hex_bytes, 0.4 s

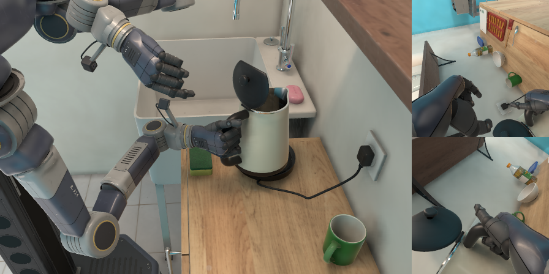R 94 565 710, 91 -15 38, 37 -10 -92, 0, tips 65 95 79, 22 36 63, 5 35 56, -11 34 52, -29 42 66. L -46 402 639, 84 51 22, -20 -9 98, 32, tips 15 -15 124, 15 -79 125, 6 -44 74, -10 -40 66, -22 -39 60. Camera 786, -1 65 76, 100 1 0

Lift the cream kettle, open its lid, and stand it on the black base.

6E15A19AA74779F817FFF8008008008008008008008008008008008008008008008057FF7FA800800800AB3800800800800800800800800800800800800800800800
